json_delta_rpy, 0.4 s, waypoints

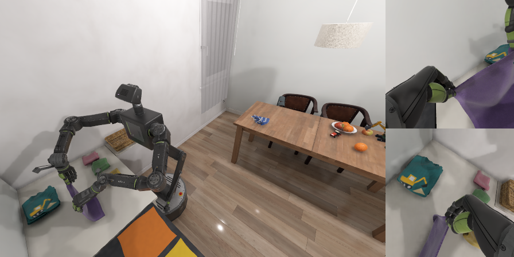R 558 -178 961, 21 34 -92, -16 -92 -37, 0, tips 15 46 121, 22 59 125, 3 57 124, -12 54 122, -28 56 110. L 583 46 956, 35 -26 -90, -88 24 -42, 0, tips 17 -40 126, 22 -53 126, 3 -47 126, -13 -47 122, -28 -49 109. Base. Camera 559 836 1774, -67 -47 -58, -55 83 -4

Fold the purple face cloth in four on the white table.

{"right": {"position": {"x": 37.3, "y": -5.9, "z": -36.7}, "rotation": {"roll": 0.0, "pitch": -0.2, "yaw": -0.1}, "thumb": {"thumb_x": 2.2, "thumb_y": 10.7, "thumb_z": -4.4}, "index": {"index_x": -1.0, "index_y": -10.3, "index_z": -3.9}, "middle": {"middle_x": 0.4, "middle_y": -4.2, "middle_z": -1.9}, "ring": {"ring_x": 0.0, "ring_y": 0.4, "ring_z": 0.0}, "little": {"little_x": 0.1, "little_y": 0.0, "little_z": 0.0}}, "left": {"position": {"x": 34.8, "y": -3.8, "z": -35.2}, "rotation": {"roll": 0.0, "pitch": -0.2, "yaw": 0.1}, "thumb": {"thumb_x": 1.0, "thumb_y": -25.5, "thumb_z": -10.5}, "index": {"index_x": -1.7, "index_y": 14.8, "index_z": -5.6}, "middle": {"middle_x": 1.2, "middle_y": 6.8, "middle_z": -3.9}, "ring": {"ring_x": 0.0, "ring_y": 0.1, "ring_z": 0.0}, "little": {"little_x": 0.3, "little_y": -0.1, "little_z": 0.0}}, "base": {"forward": -0.1, "left": -0.1, "turn_left": 0.0}}
